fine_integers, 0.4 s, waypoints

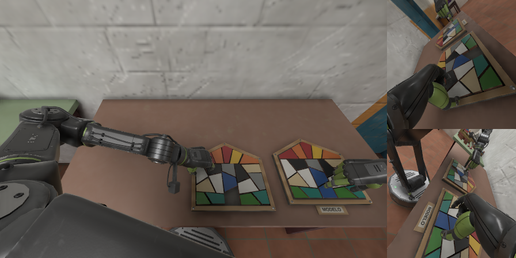R 402 -382 81, 0 0 -100, -18 98 0, 44, tips 15 6 125, 15 87 125, 6 44 74, -10 40 66, -21 39 59. L 335 67 39, 8 -7 -99, -49 86 -10, 26, tips 15 -19 124, 15 -75 125, 7 -44 74, -10 -40 66, -22 -39 59. Base. Camera 94 22 606, 59 19 -79, 31 -95 0
40192,-38211,8112,-2813,31279,56,4426,1546,630,12471,1513,8734,12533,609,4378,7402,-993,3989,6562,-2147,3915,5922,33495,6653,3865,-7895,29726,-1375,2574,1503,-1852,12430,1496,-7501,12517,657,-4351,7391,-975,-4012,6564,-2180,-3935,5915,0,0,0

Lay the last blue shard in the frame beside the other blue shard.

40163,-38198,8124,-2809,31279,59,4423,1524,690,12416,1507,8752,12532,610,4379,7413,-997,3980,6562,-2087,3916,5844,33410,6747,4302,-7892,29724,-1385,2575,1490,-1894,12427,1499,-7521,12515,657,-4356,7407,-979,-4011,6580,-2140,-3892,5846,0,13,-1
